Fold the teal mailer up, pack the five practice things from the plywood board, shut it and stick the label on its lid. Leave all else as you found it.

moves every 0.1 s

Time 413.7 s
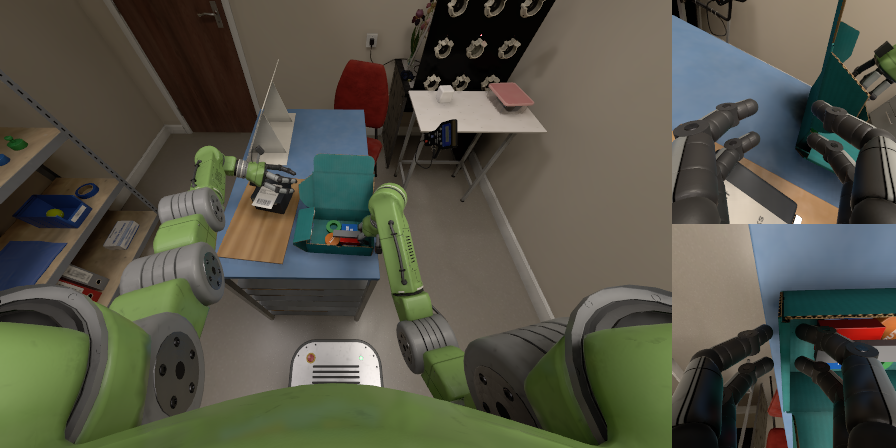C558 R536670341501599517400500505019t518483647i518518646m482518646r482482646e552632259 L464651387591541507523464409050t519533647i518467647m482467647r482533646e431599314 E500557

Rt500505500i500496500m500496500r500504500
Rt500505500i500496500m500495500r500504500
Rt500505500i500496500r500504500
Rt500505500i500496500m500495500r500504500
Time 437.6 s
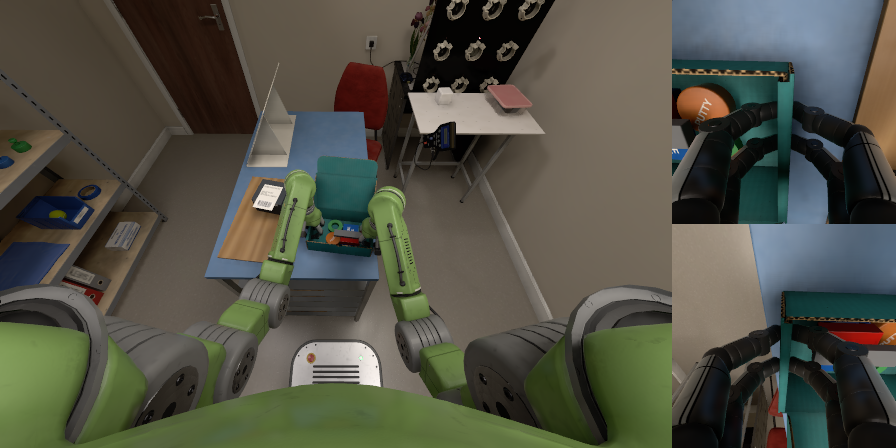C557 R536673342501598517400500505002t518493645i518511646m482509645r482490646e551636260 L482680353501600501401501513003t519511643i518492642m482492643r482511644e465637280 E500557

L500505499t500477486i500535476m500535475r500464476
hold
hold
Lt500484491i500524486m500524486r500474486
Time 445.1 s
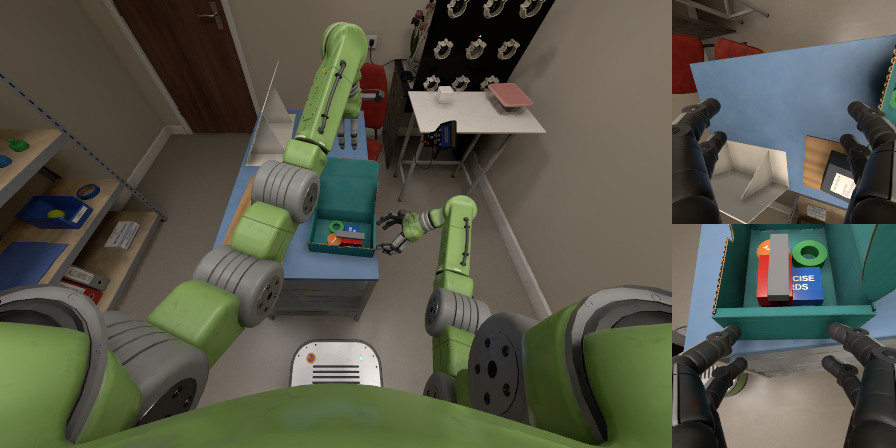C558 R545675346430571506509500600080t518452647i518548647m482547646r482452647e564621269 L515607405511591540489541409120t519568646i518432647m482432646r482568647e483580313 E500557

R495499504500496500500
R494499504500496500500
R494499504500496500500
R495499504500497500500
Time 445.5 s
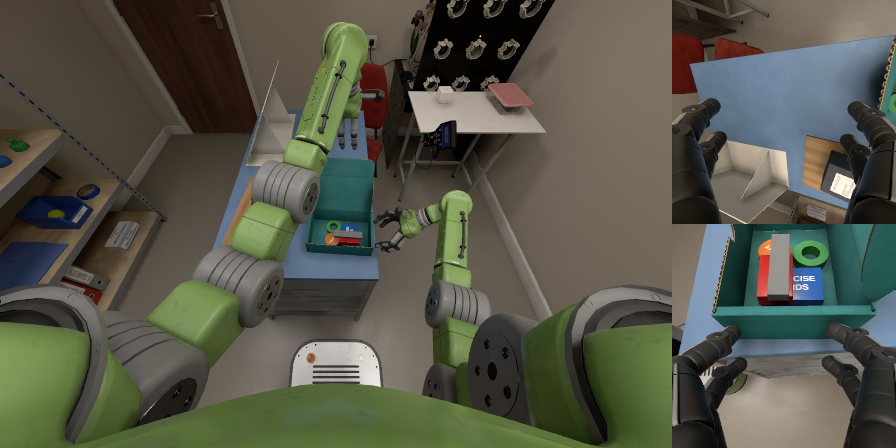C558 R544675348429571502503501600080t518452647i518548647m482547646r482452647e564620273 L515607405511591540489541409120t519568646i518432647m482432646r482568647e483580313 E500557

R496499503i500499499
R497499502501498499500
hold
R499498499500499500500 L499499498
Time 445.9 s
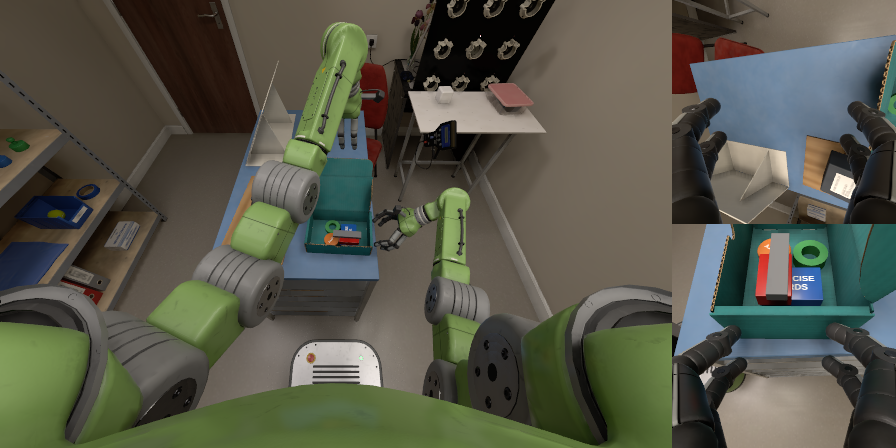C558 R543675349430571501501500600079t518452647i518548646m482547646r482452647e565620274 L515607405511591540489541409120t519568646i518432647m482432646r482568647e483580313 E500557

R501493498
R503488499
R501483499i500500501
R498482499
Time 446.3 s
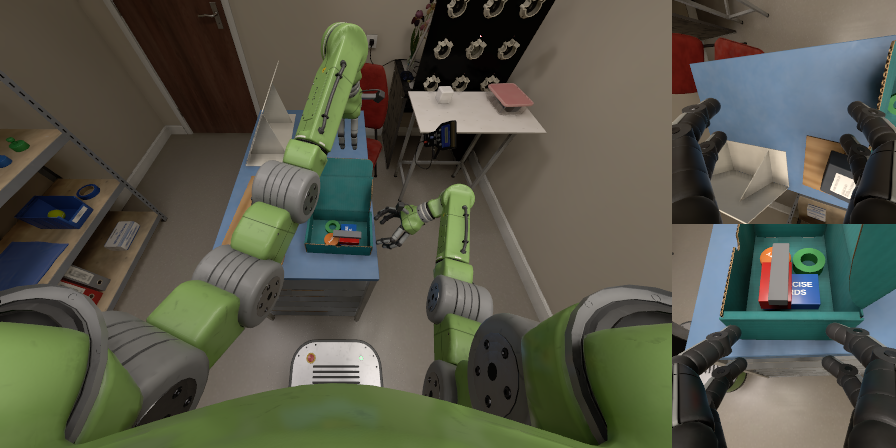C558 R544670348430571501501500600080t518452647i518548646m482547646r482452647e565618274 L515607405511591540489541409120t519568646i518432647m482432646r482568647e483580313 E500557

R493488499
R491495499
R493498499
hold
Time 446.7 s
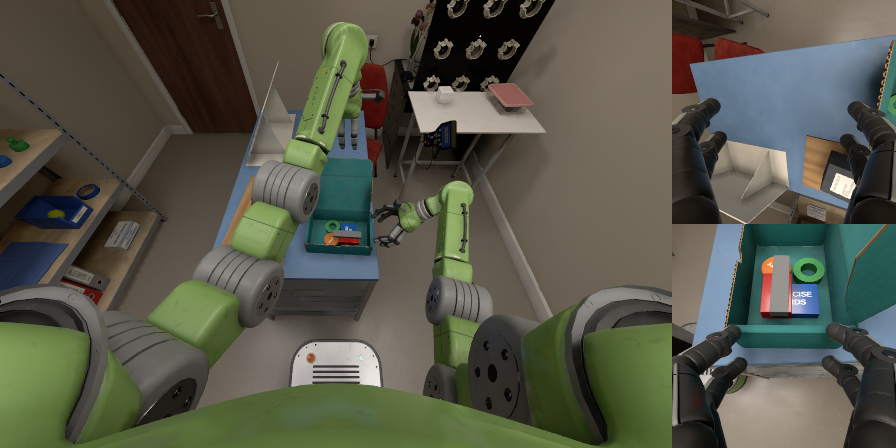C558 R541668349430571500501500600079t518452647i518548647m482547646r482452647e564617274 L515607405511591540489541409120t519568646i518432647m482432646r482568647e483580313 E500557

hold
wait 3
R499500499
hold
hold
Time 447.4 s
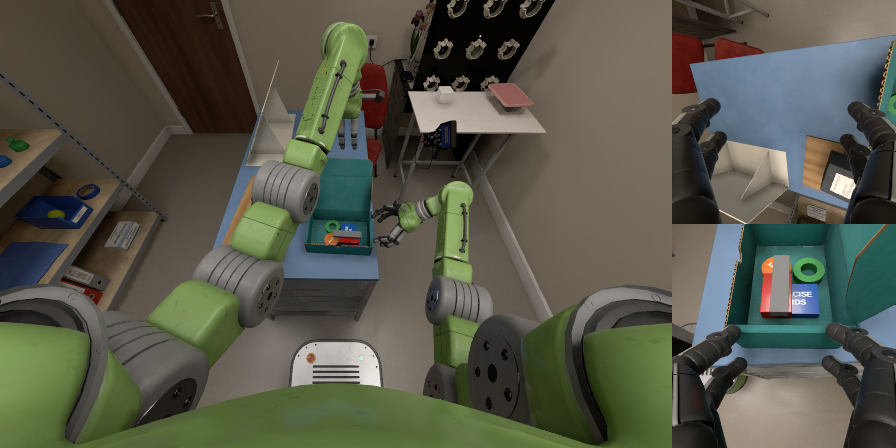C558 R541668348429571500501500600079t518452647i518548647m482547646r482452647e564617274 L515607405511591540489541409120t519568646i518432647m482432646r482568647e483580313 E500557

hold
R497498498500502500500 L490504496500497500500
R494498497501504500500 L482510495500494499500
R494498496 L482515497500495499500
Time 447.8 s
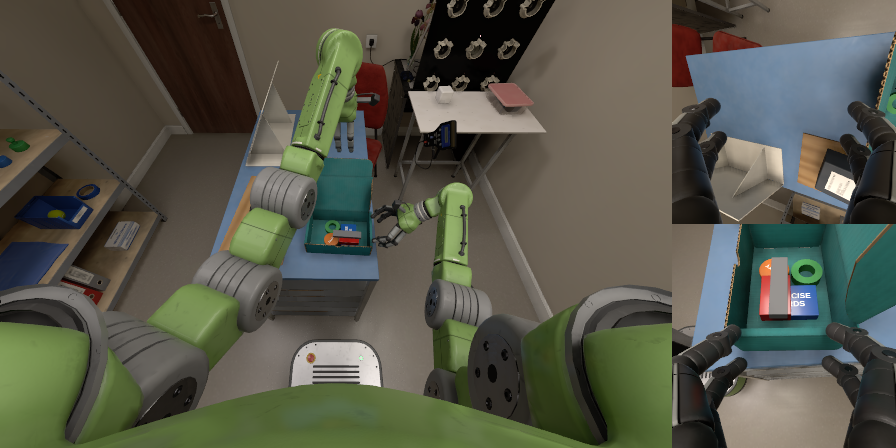C558 R540668348429571503504500600079t518452647i518548647m482547646r482452647e563618272 L511610404510591540494541409120t519568646i518432647m482432646r482568647e481583312 E500557

R496499497 L488515500500497500500
R498502499 L494510501500498500500
R499506500
R499506500
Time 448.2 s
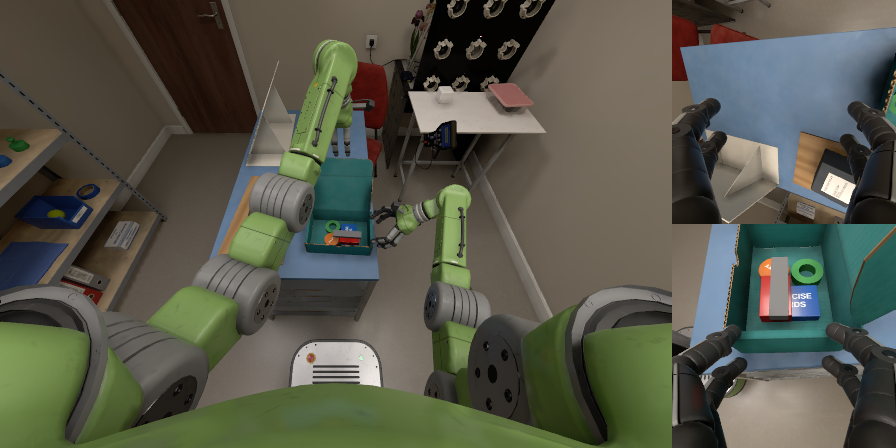C558 R540669348429571503504500600079t518452647i518547647m482547646r482452647e563618271 L509614405509591540496541409120t519568646i518432647m482432646r482568647e480586312 E500557

R499506499
R499507498i500501500
R498509497i500502500 L499499496
R498510497 L498499484502500500500
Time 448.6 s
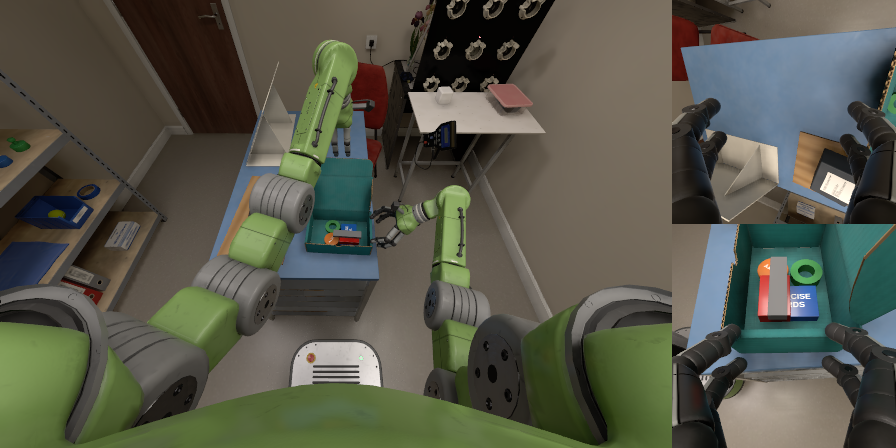C557 R540670349429570504504499600079t519452646i518547646m482547646r482452647e563619273 L509613405509591541496541409120t519568646i518432647m482432646r482568647e480586313 E500557

L498498470504500500500
L497497460505500500500
Rt498501500i500503500 L497495458504500500500
L497498458502500500500
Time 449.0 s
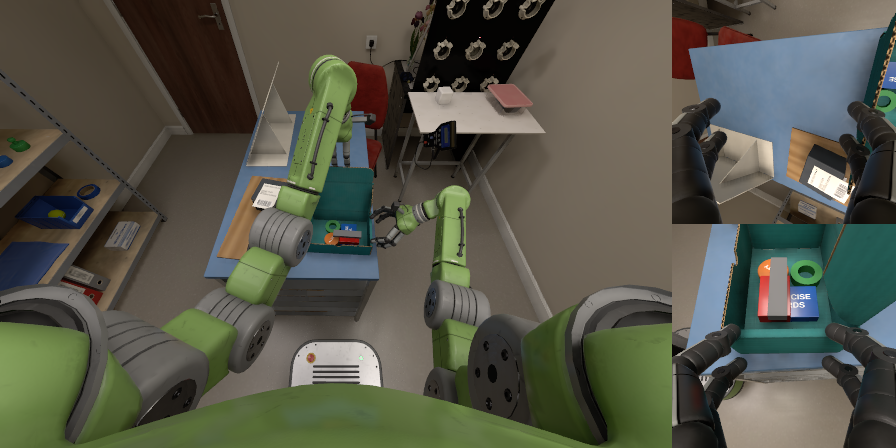C557 R540670349428570504504499600079t519452646i518547646m482547646r482452647e564619273 L508612389510588547496548412120t519568646i518432647m482432646r482568647e479598301 E500557

Ri500503501 L497502459
L497507460
Rt498500501i500503501 L498510460498500501500e495517473
L498514461496500500500e494516475
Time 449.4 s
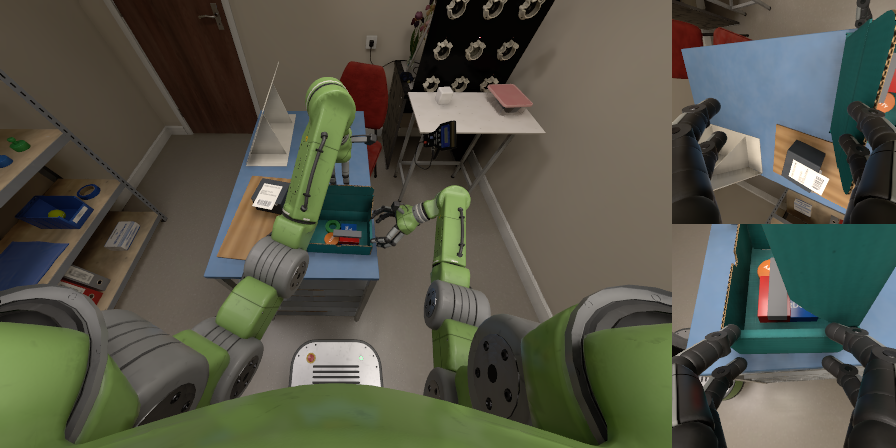C557 R540669350428570504504499600079t519452646i518547646m482547646r482452647e564619274 L508614373509588547496548412120t519568646i518432647m482432646r482567647e477605289 E500557

L498518463495501499500e492514475
Rt497500501i500504501 L497521465494501499500r500501499e491513474
L497522467494501499500e489512477
L498515479r500502499e494508485
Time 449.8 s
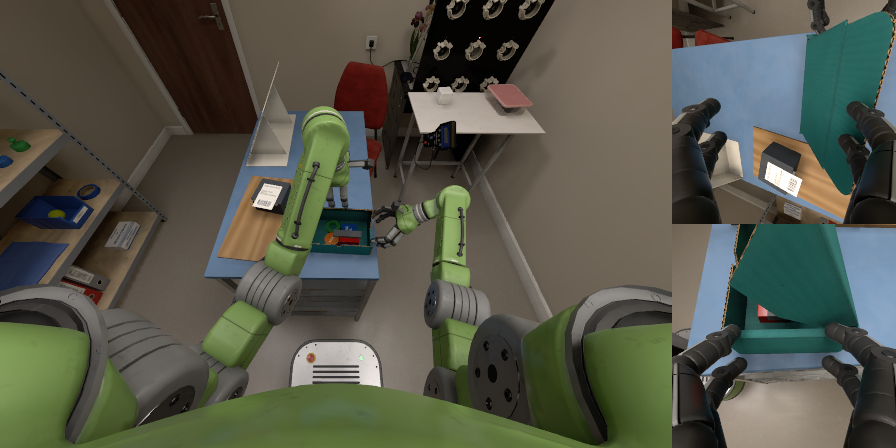C557 R540670350428569504504499600079t519452647i518547647m482547646r482452647e564619274 L507622359512590541496542409119t519567647i518432647m482432646r482566647e474612279 E500557

L499506491497501499500t499501500e497503495
Ri500505500 Lr500503499
L500501501499500500500r500504499
Lt500501500
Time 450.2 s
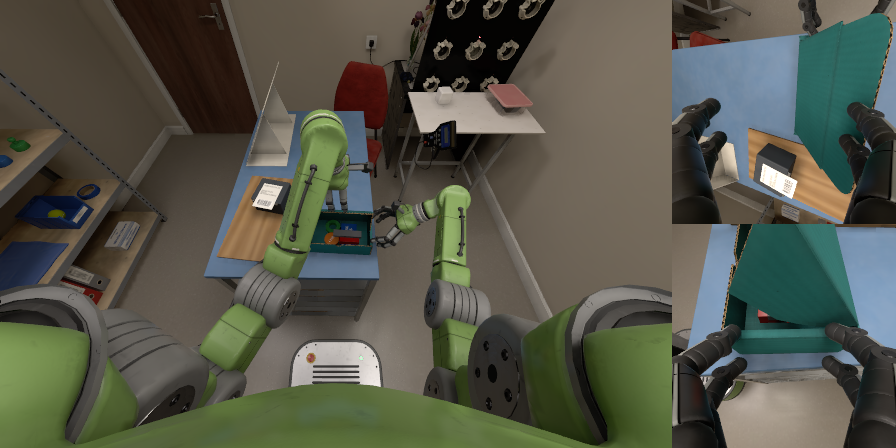C557 R540669350428569504505499600079t519452647i518547647m482547646r482452647e564619274 L507623358513591540496541409120t518568647i518432647m482432646r482567646e473612278 E500557

Rt497500500
Ri500506501
hold
Rt498500500 L500501501
Ri500506500 L501502502
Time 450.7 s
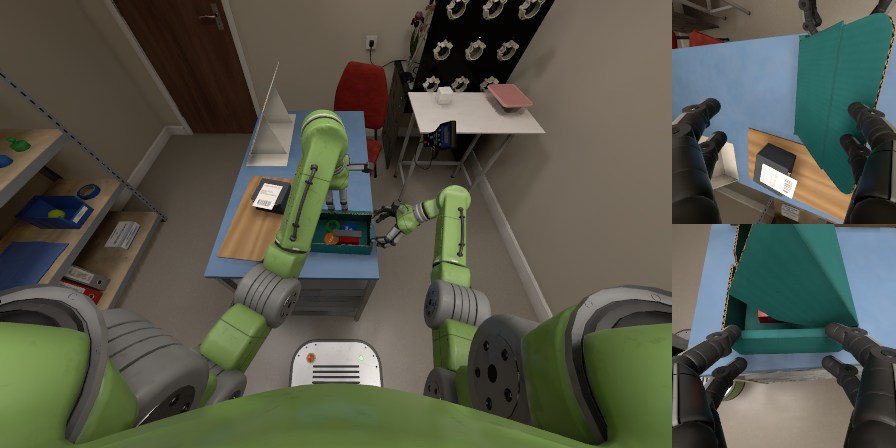C557 R540669350428569504505499600079t518452647i518547647m482547646r482452647e564619274 L507623358512591540496541409121t518569647i518432647m482432646r482568646e473612278 E500557

Ri500507500 L501502503
Rt498500500
L500500501r500502500
Ri500507500
Lt500499500
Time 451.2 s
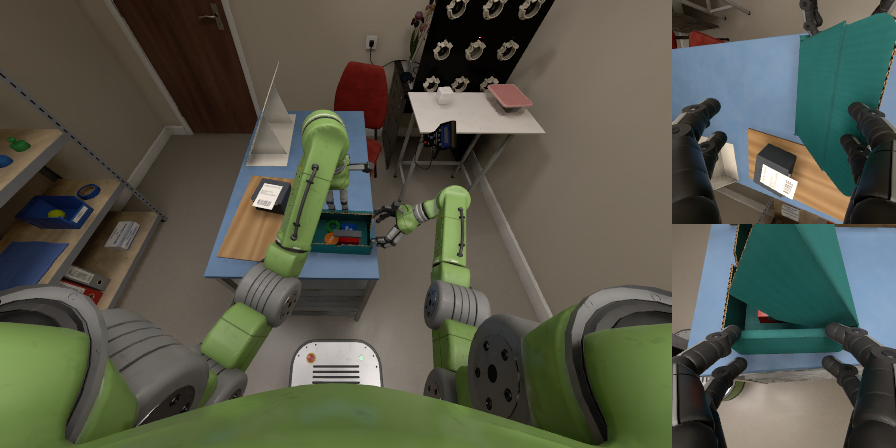C557 R540669350428569504505499600079t518452646i518547647m482547646r482452647e564619274 L507623359512591540496541409121t518569647i518432647m482432646r482569647e473612278 E500557

L499509492498500500500
Ri500508500 L498521481496500500500
L498530475495500500500
L498533475495499500500
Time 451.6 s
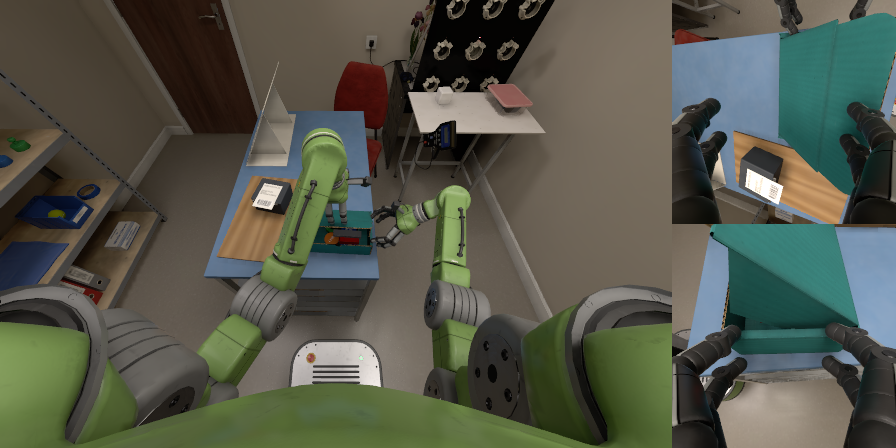C557 R540669350428569504505499600079t518452646i518547647m482547646r482452647e564619274 L507632351512593536496536407120t518568647i518432647m482432646r482568647e471616273 E500557

L499534478495499500500
L499536481495500501500
Ri500508500 L499537484495500501500
L499538487496500500500
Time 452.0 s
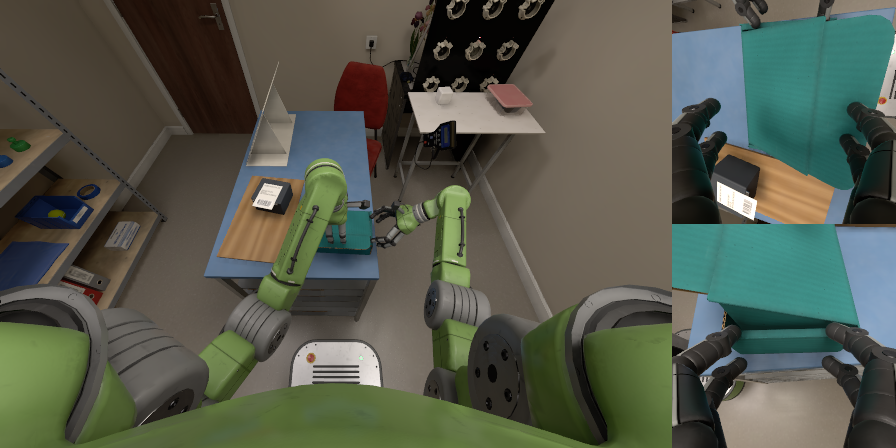C557 R540669350428569504505499600079t518452646i518547647m482547646r482452647e564619274 L506646343511595530496530405120t518568647i518432647m482432646r482568647e468622265 E500557

L499539490496500500500
Rt498499501 L499539492496500500500r500502499
Ri500508500e498502498 L500527495e497513495
L500512499
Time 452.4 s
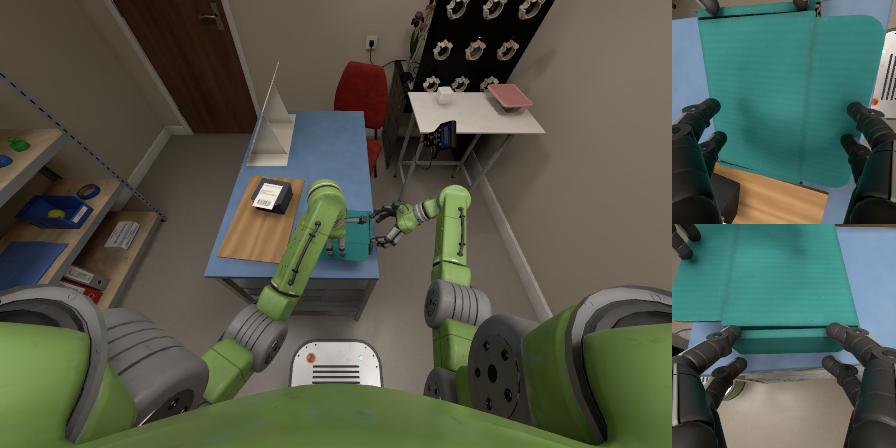C557 R540669350428570504505499600080t518452647i518548647m482547646r482452647e564618274 L507659340512596526496526404120t518568647i518432647m482432646r482569646e466627261 E500557

L500502501
hold
L500501500t500502500i500499500m500499500r500501500
L500507500
L500516500t500501500
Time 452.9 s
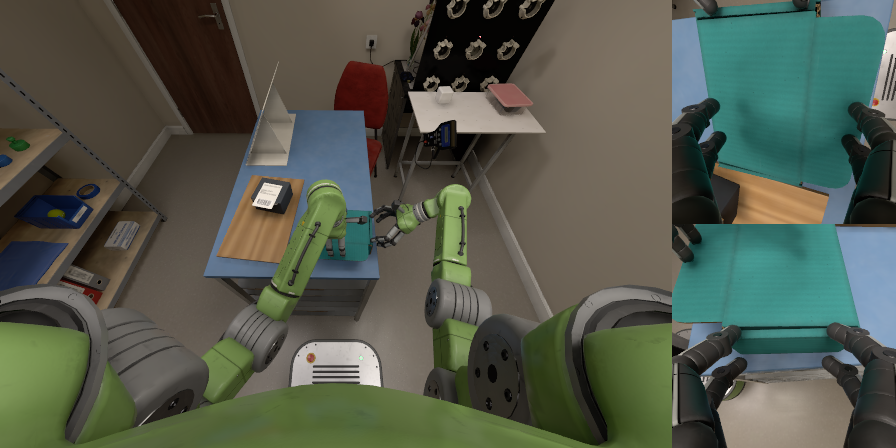C557 R540669350428570504505499600080t518452647i518548647m482547646r482452647e564618274 L506659340512596526496526404122t518569647i518431646m482431646r482570646e466628261 E500557

Rt498498500 L500520501
L500520502
L500519502
L499518502502500500500r500500501
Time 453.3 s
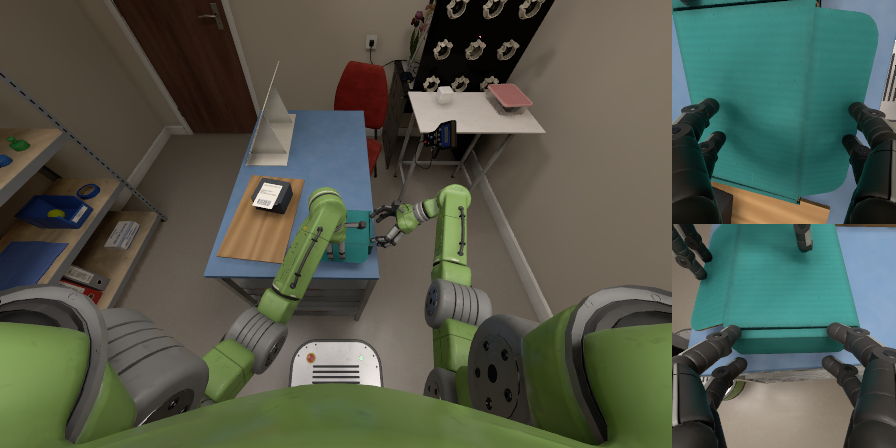C557 R540669350428570504505499600080t518452647i518549647m482547646r482452647e564618274 L507667341511596525496525403122t518569647i518431646m482431646r482570646e466630261 E500557

L499515501504500500500r500499501
L500512498506499501500
L500509497507499501500r500497501
L500508496508499502500t500501500i500499500m500499500r500498501
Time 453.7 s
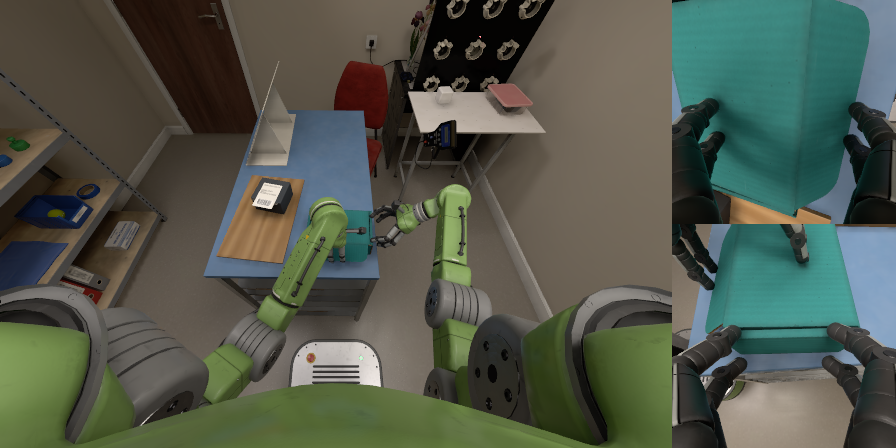C557 R540669350428570504505499600080t518452647i518549647m482547646r482452647e564618274 L507670340510595530497531405122t518569647i518431647m482430646r482571646e464633257 E500557

L500508498508500501500r500498501
Ri500506500 L500507500508500500500m500501501r500497501
Rt498497500 L500505501
Lt501498501r500496502
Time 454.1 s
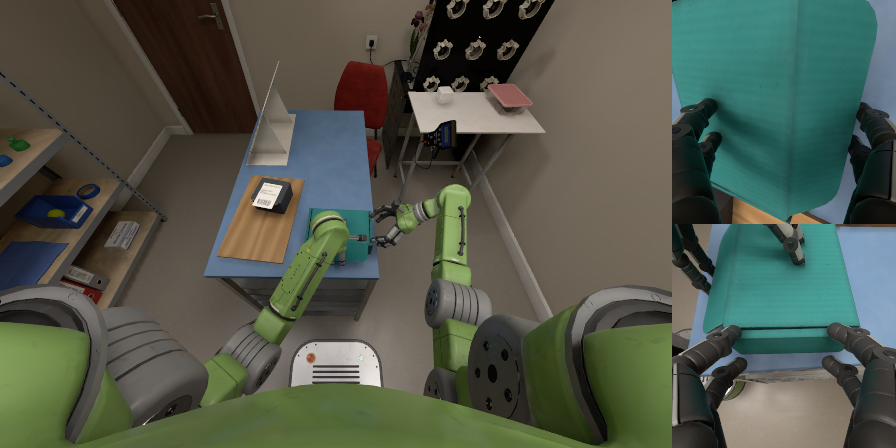C557 R540669350428570504505499600080t518453647i518549647m482547646r482452647e564618274 L507672339509592539496539408126t518572646i518429646m482427646r482572646e462635252 E500557

L500502502501500500500t501497501m500504502r500496502
Lr500495502
L500501502m500505502
Ri500505500 Lt500499501i500498500m500503502r500497502
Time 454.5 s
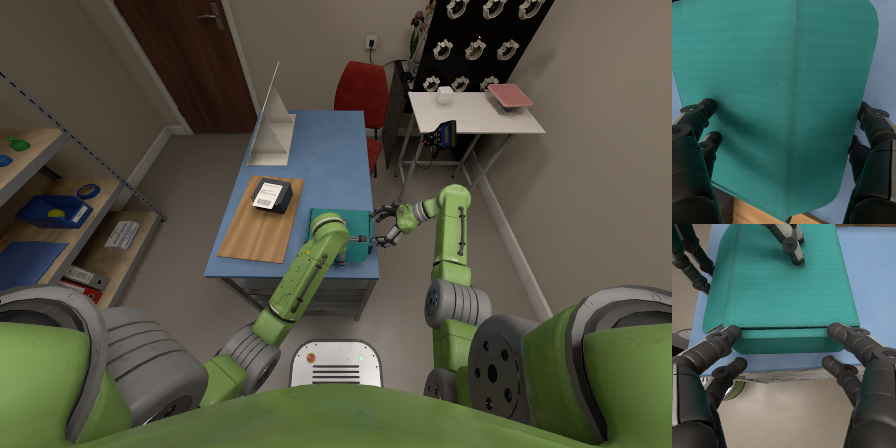C557 R540669350428570504505499600080t518453646i518549647m482547646r482452647e564618274 L507673339509591540496540408126t519572646i518429646m482427646r482572646e462635252 E500557

L500496504499500500500t500500502r500498502
Rt498496500 L500489506498500500500t499499502r500497502
L500484508497500500500
L500483509497500500500t499498501i500503501m500501500r500497502
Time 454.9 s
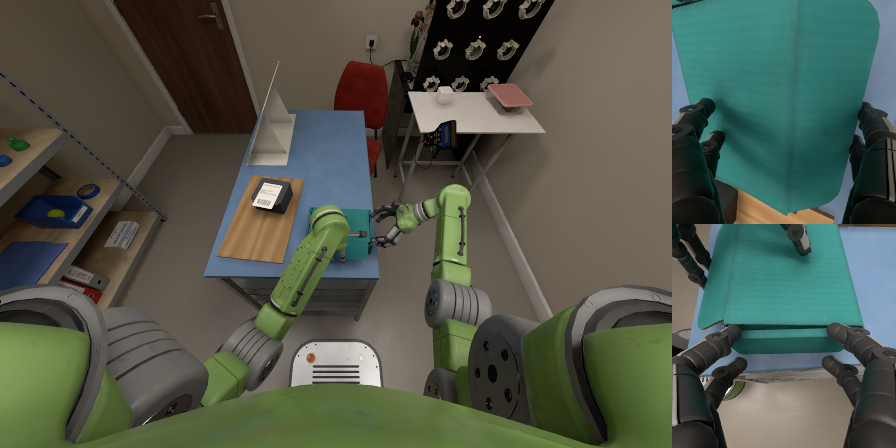C557 R540669350428570504505499600080t518452646i518549646m482547646r482452647e564618274 L507668341509593537496537407126t518575647i518427646m482430648r482574646e463634254 E500557

R499509498i500505500 L500483511497500500500t500495502i500507503m500504502r500492503
L500485512497499500500t500479505i500531506m500527505r500468507
L501488512498499500500t500463506i500552502m500551502r500445505
Ri500500501 L502491510499500500500t500458503i500558495m500558496r500439499
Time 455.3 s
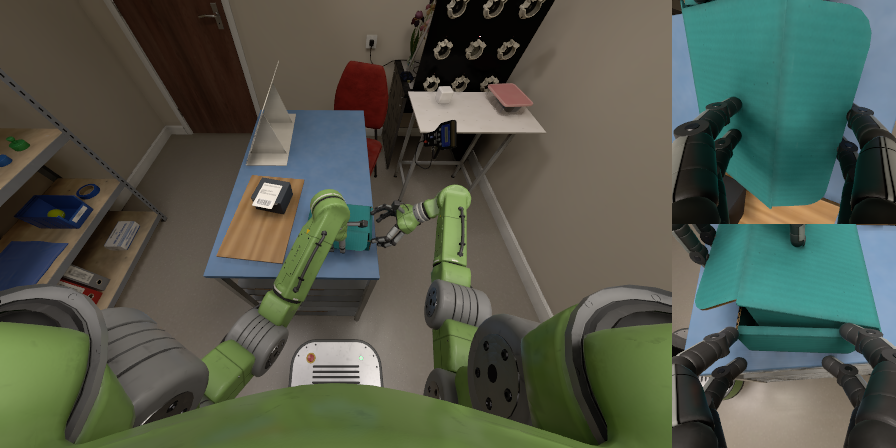C557 R540669350429570505505498600098t517449646i518563644m482547646r482452647e564618273 L506663344508594534496534406088t518558651i518453652m482449652r482554651e466631259 E500557

Rt501501500i500491502 L501495507499500500500t501467501i500543494m500549494
Rt502506500i500487503m500494500r500506500 L501498506497499500500i500539494m500546493r500459496
Rt502514500i500475503m500483499r500517499 L501499507t501481496i500530485m500537483r500464485
Rt501521498i500463501m500472496r500529496 L501498508497499499500t500484494i500518486m500522485r500476485
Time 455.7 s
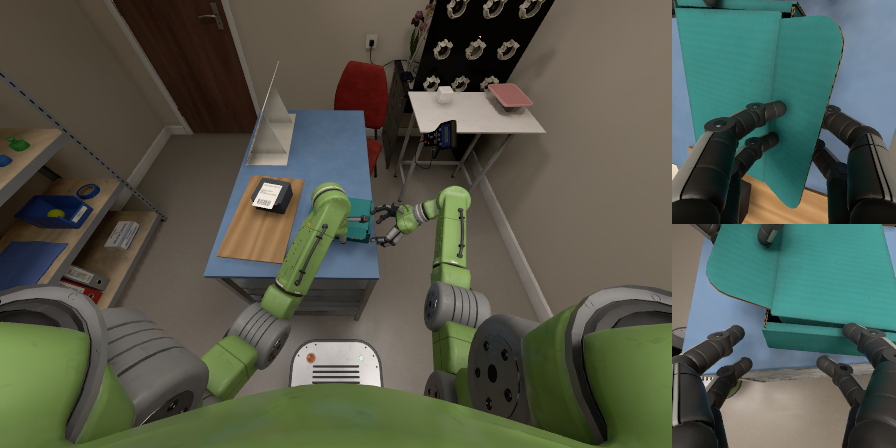C557 R540669350429570506505497600087t519459647i518561645m482537646r482462646e563618273 L507661346508594532496533406014t519527650i518497641m482491645r482512645e467629262 E500557

Rt500521497i500457499m500471495r500529494 L500498507t500497498i500501498m500503497r500497497
Rt500490500i500488501m500515501r500485501 L499498506498500500500t500501502i500495509m500496508r500504508
Ri500497500m500525503 L499497506498500500500t500492498i500500508m500498509r500497507
L499497505497500500500t500488497i500501506r500497505
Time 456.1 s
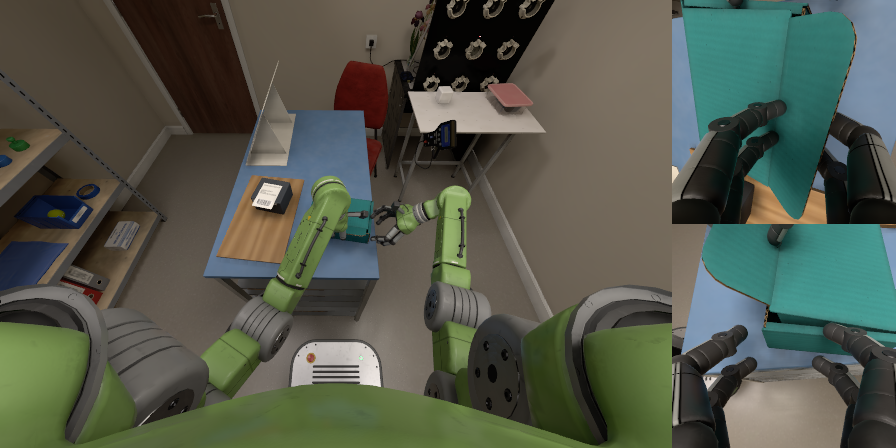C557 R540669350429570506505496600074t519455646i518546646m482541647r482459647e563618273 L507660348508595530496530405012t519523649i518495647m482488650r482516651e468628266 E500557

Ri500502501 L500498505497499500500t500491497
L500499506497499500500t500503500m500504499r500494499
Ri500501502 Lt500511502i500499500m500502499r500499499
Lt500518503i500492499m500495499r500505498
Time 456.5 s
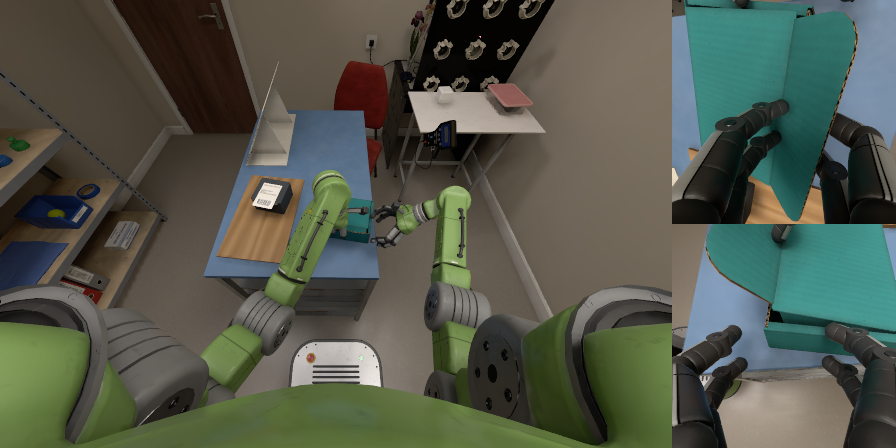C557 R540669350429570506505496600078t519453646i518546646m482547646r482453647e563618273 L507659349508596528496528404015t519527649i518496648m482490650r482515651e469626268 E500557

Ri500502502 Lt500520504i500484499m500487499r500512498
Lt500518503i500478498m500479497r500518496
Ri500503502 Lt500526500i500475499m500469496r500525494
Lt500529495i500474499m500464493r500531492
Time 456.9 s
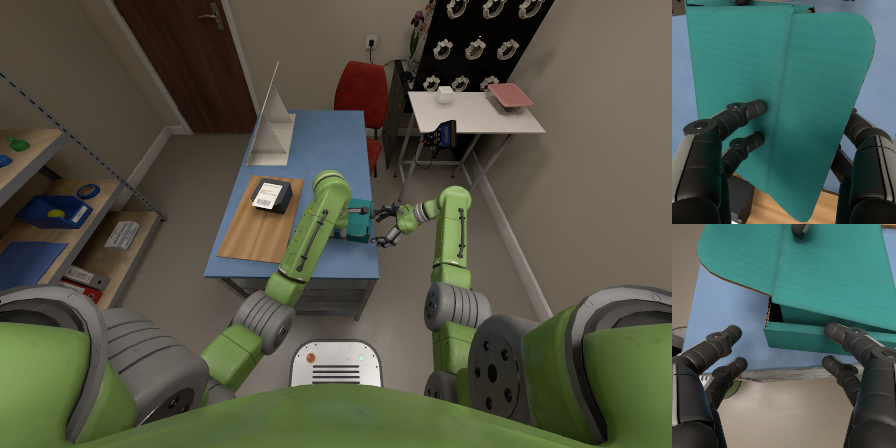C557 R540669350429570506505496600077t519453646i518546646m482547646r482453647e563618273 L507659349508596527496528404067t519556652i518473646m482467646r482536646e469626268 E500557

Lt500530491i500476500m500464492r500523497
Ri500504501 L499500501t500516494i500476500m500477497r500515501
Ri500505501 Lt500505499i500480500m500494503r500504503
Lt500497502i500485499m500504505
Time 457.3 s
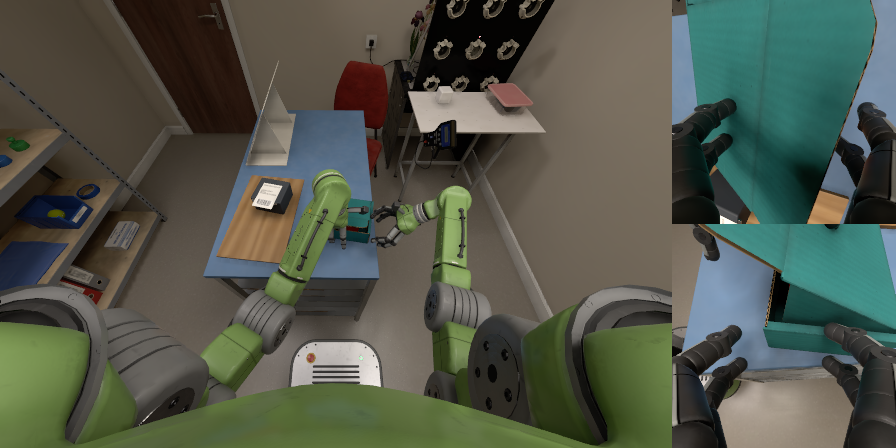C557 R540669350429570506505496600077t519453646i518546647m482547646r482453647e563618272 L507659350508596527497528404116t519577646i518445647m482440644r482555646e469626268 E500557

Ri500506501 Lt500496502i500491499m500507504
Lt500496501i500501500m500507503
Ri500507501 Lt500496500i500506501
Lt500496500m500505501
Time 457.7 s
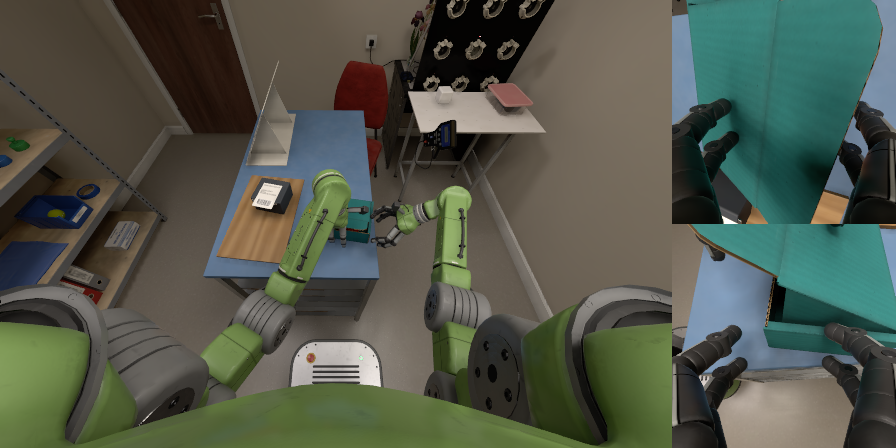C557 R540669350429570506505496600077t519453646i518546647m482547646r482453647e563618272 L507659350508596527497528404111t519571647i518444647m482445647r482554647e469626268 E500557

Lt500496499m500505500
Ri500508501 Lt500496500i500502500
Lt500496500m500504500
Lt500496500
Ri500509501 Lt500495500
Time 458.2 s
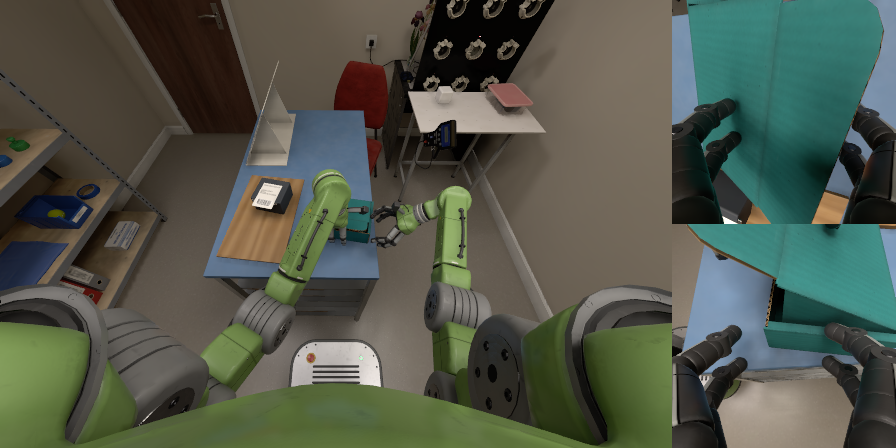C557 R540669350429570506505496600078t519453646i518546647m482547646r482453647e563618272 L507659350508596527497528404102t519565647i518447647m482448647r482554647e469626268 E500557

Lt500495500
Lt500496500
Ri500510500 L499500500t500496500
R498501498 L499489498t500496500m500502500
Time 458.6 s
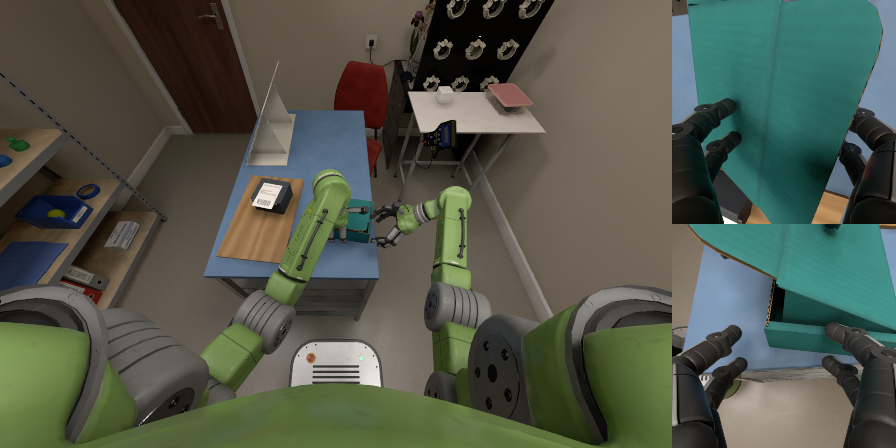C557 R540669350429570506505496600078t519453646i518547647m482547646r482453647e563618273 L507659350508596527497528404097t519559647i518447647m482448647r482554647e469626268 E500557

R499492498 L498472494t500495500
R500489499 L498456493t500495500m500501500
Ri500499500 L498448492t500498500m500501500r500499500
R500496504499502500500i500494500 L497452493502503500500t500499500i500502500m500502500r500498500
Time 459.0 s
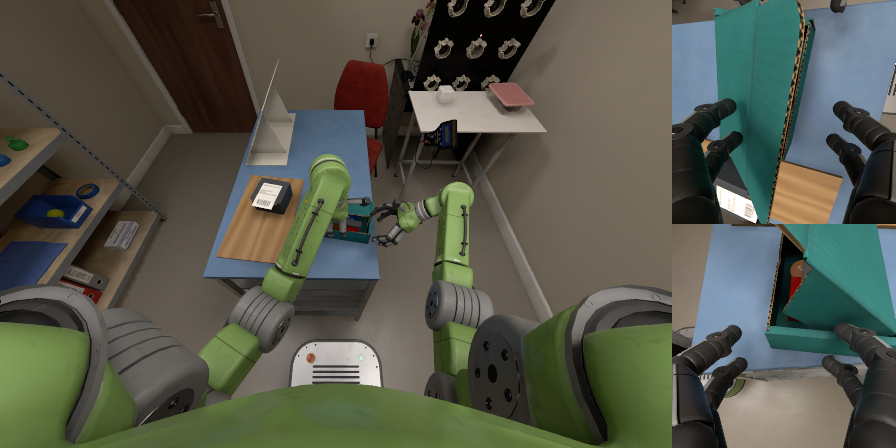C558 R540666348429571504504499600087t519453646i518555647m482547646r482453647e563616271 L506644346508596527497528404091t519554647i518447647m482449647r482553647e470619268 E500557

R500497514499505500500i500493500 L496462495504506499500t500491500i500513500m500514500r500486500
R500497522500508500500i500495500 L495470496506508499500t500497500i500503500m500501500r500497500
R500497524500509500500 L495471498507508499500t500493500i500510500m500510500r500490500
R499500517500506499500 L497471503508506499500t500503500i500500499m500497500r500501500
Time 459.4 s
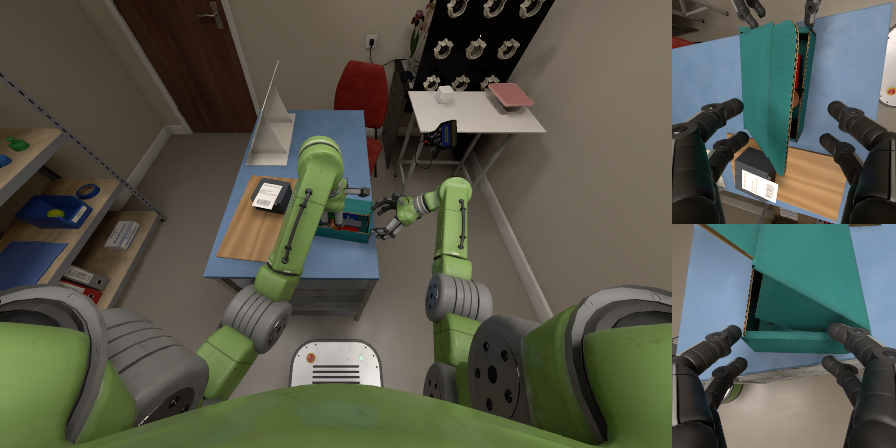C557 R540665356430570509514500599080t519453646i518549647m482548646r482453647e564616276 L505630345512593534488535407079t519549647i518454647m482455647r482546647e469615267 E500557

R499503508 L499469509509503499500t500498500i500501500m500499500r500499500
R499507501501501500500 L502477518508501499500t500497500i500501500m500499500r500499500
R499508499 L505487526507500499500t500494500
R498509498 L504498525t500499500i500503500m500502500r500497500
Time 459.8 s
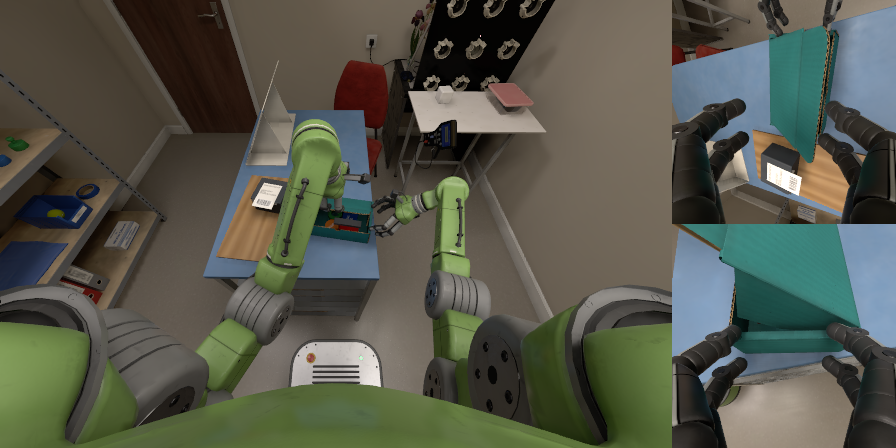C557 R540668359430571511516500599080t519453646i518548647m482548646r482453647e564617277 L506621353515589544486545412073t519545647i518456647m482456647r482544647e471613272 E500557

R498508499 L503502518t500491499i500515498m500515498r500485498
R499507499 L501505511501500500500t500499500i500501500m500501500r500499500
L501505509t500499500i500497500
L500504507r500507501
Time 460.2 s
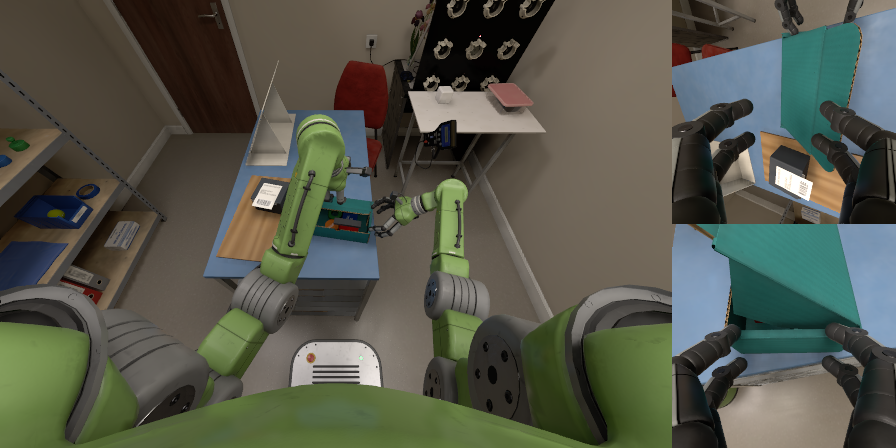C557 R540669360430570512516499599079t519452646i518547646m482548646r482453647e564618278 L507623359514588545486547413065t519542647i518461646m482460647r482539646e472614276 E500557

Rt499499501 Lr500504500
hold
Ri500502500
hold
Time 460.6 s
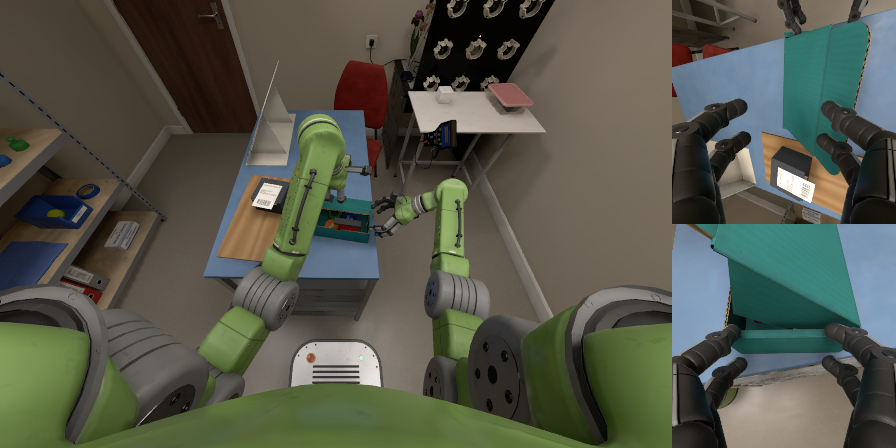C557 R540669360429570512516499599079t519452647i518547646m482548646r482453647e564618278 L507623360514588545486547413069t519543647i518457646m482458647r482543647e472614276 E500557

hold
hold
Ri500503500 L499499499
Rt498500500i500503501
hold
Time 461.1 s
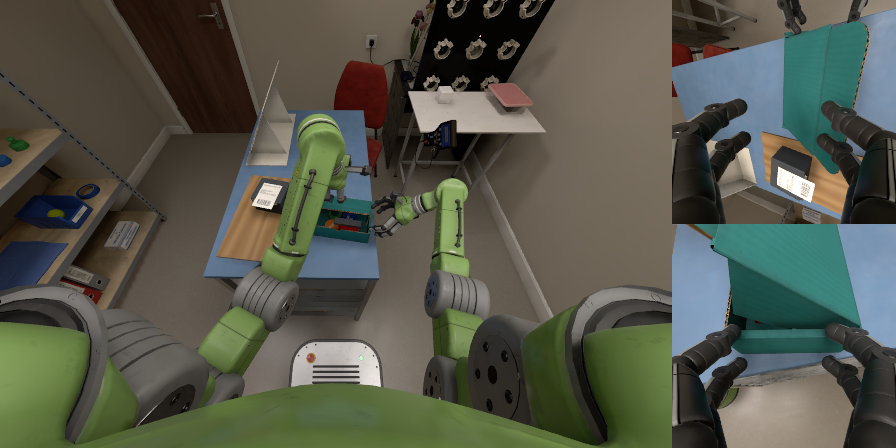C557 R540669360429570512516499599079t519452647i518547646m482548646r482453647e564618278 L507623360514588545486547413069t519543647i518457646m482458647r482543647e472614276 E500557

Ri500504501
hold
L500506499
L499521497
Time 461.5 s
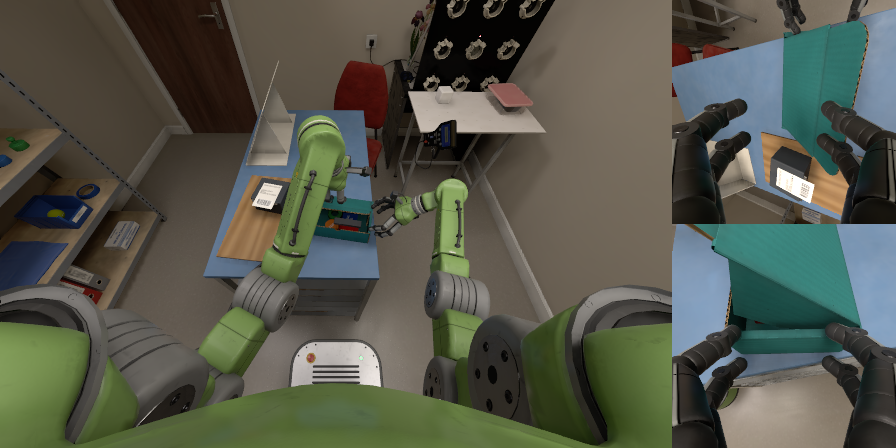C557 R540669360429570512516499599079t518452647i518547647m482548646r482453647e564618278 L507624360514588545486547413069t519543647i518457646m482458647r482543647e472614276 E500557

L498535493
Ri500505500 L496539485499500500500
L496537479498500500500
Rt499499501 L496537478498500500500
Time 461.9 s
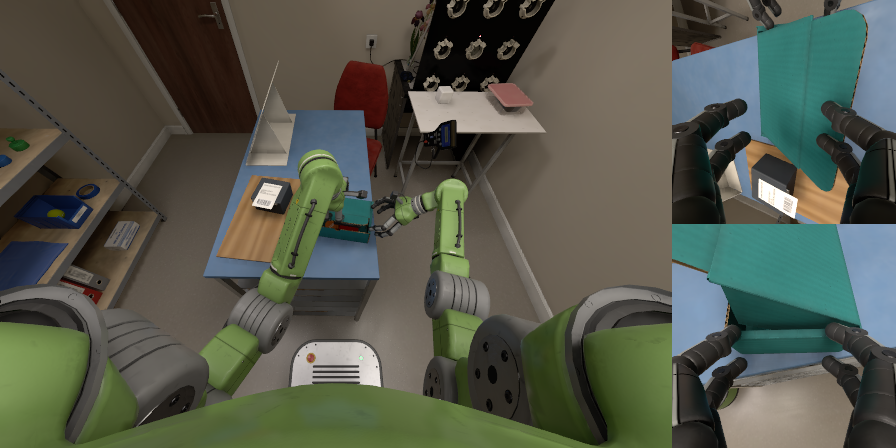C557 R540669360429570512516499599079t518452646i518547647m482548646r482453647e564618278 L506640354514589544486545412069t519543647i518457646m482458647r482543646e469622268 E500557

L497539481498500500500
Ri500505500 L497540485
L498538489
Ri500505500 L498535492501500500500
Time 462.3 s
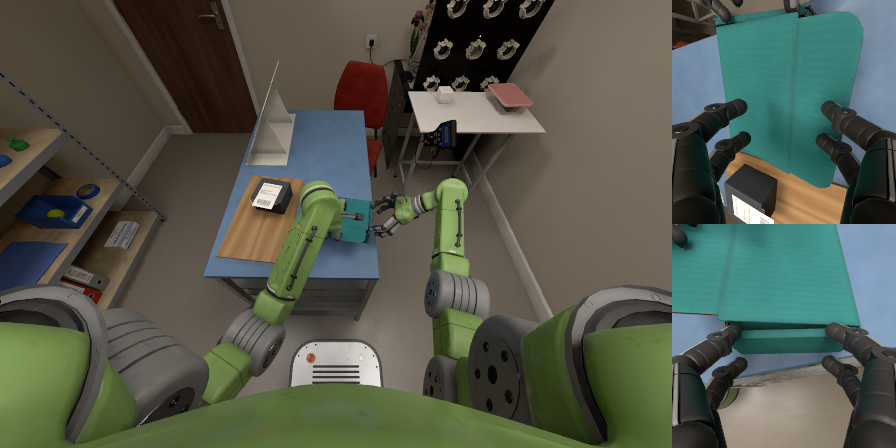C557 R540669360429570512516499599079t519452647i518547647m482548646r482453647e564617278 L505655348514589542486544411069t519543647i518457646m482458647r482542646e465629259 E500557

Ri500506500 L499531495502500500500
L499525497503500499500r500502500
Rt498499499 L499519499505500499500r500504501
L500515501506500499500
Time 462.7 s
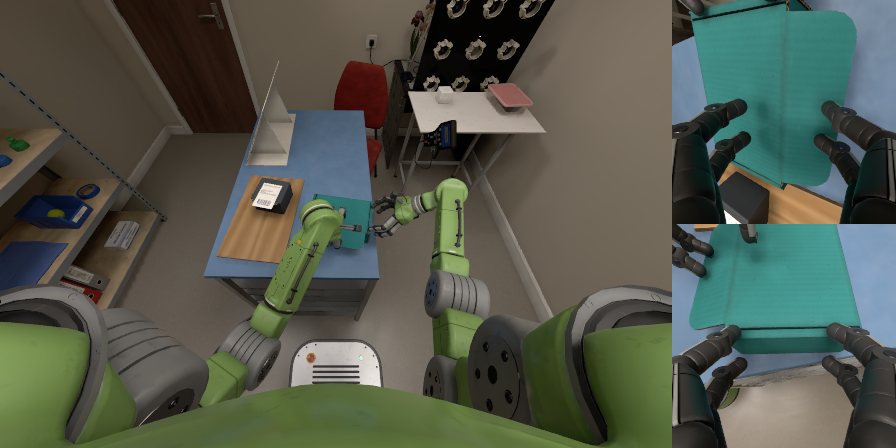C557 R540669360429570512516499599080t518452647i518548646m482548646r482453647e564618279 L505664347515587547486549414069t519543647i518457646m482458647r482539646e462633254 E500557

L500514502507500499500r500506501
L500511503508500498500
L500508504507500498500r500509501
Ri500504501 L501505506505500498500
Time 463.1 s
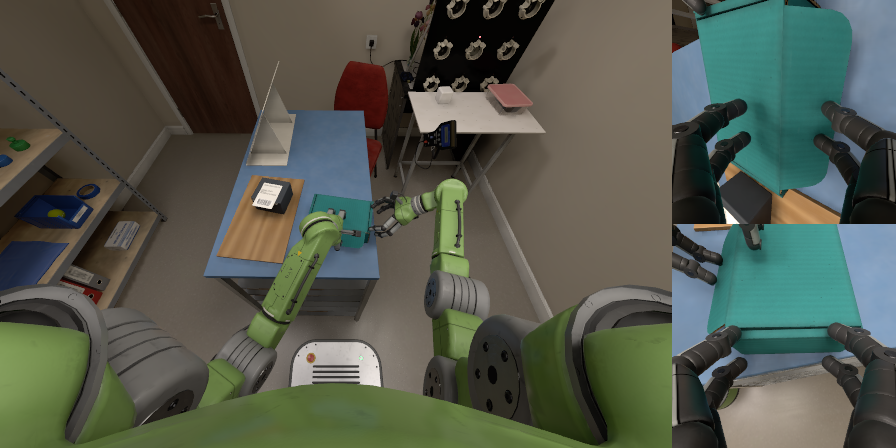C557 R540669360429570512517499599080t518453646i518549646m482548646r482453647e564618279 L505667349516582555487557419069t519543647i518457646m482458647r482540646e460636250 E500557

R499506499 L501503506504500499500r500509501
Rt499498501i500503501 L501502506r500509501
L501502505
Ri500502500 L500503504r500507502
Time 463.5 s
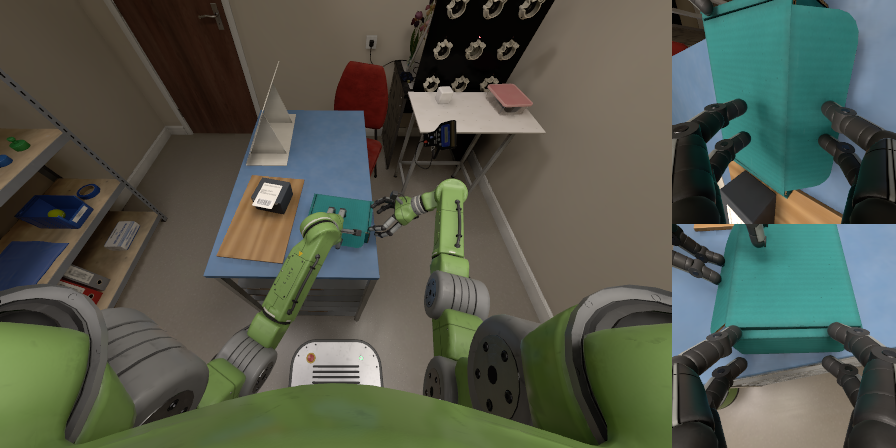C557 R540669360430570512517499599080t518453647i518549647m482548646r482453647e564618279 L505666350516581557487559420069t519543647i518457646m482458647r482545646e460636250 E500557

Rt499497500 Lr500505502
hold
Ri500502500 Lr500504501
Rt500497500 Lr500503501
Ri500501500
hold
R498507499 L500503503r500502501
R498508499 L500501503
